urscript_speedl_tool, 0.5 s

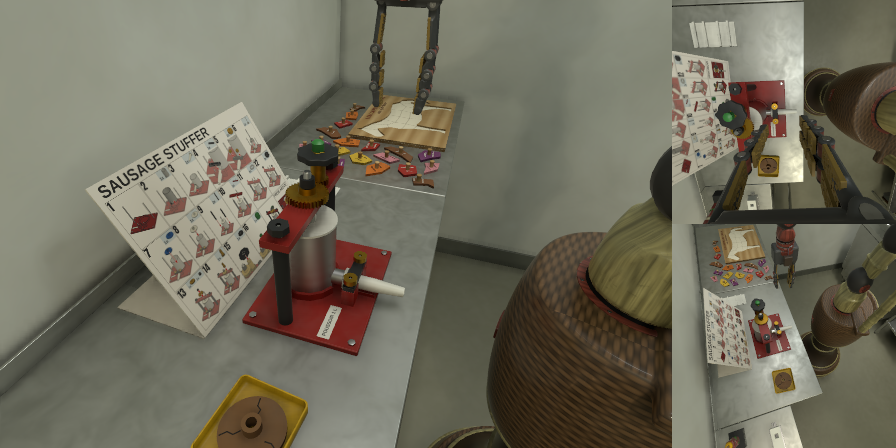R 98 181 590, 1 100 0, 95 -1 -31, 50. Camera 560, 1 58 81, 100 -2 0

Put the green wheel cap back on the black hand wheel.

speedl(in_tool([0.002, 0.003, -0.001, 0.00, 0.00, 0.00]), a=5)
rq_move(158)
